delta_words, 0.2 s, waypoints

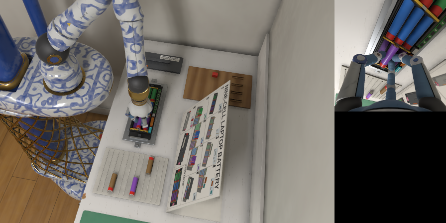R -82 1176 693, 0 100 -1, 98 0 -18, 13, tips 0 -19 146, 8 9 143, -8 9 143. Base. Camera 1213, 2 85 53, 100 -2 0

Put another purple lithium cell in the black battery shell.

R right 0 close 13t500509496i498495498m502495498 B500500500
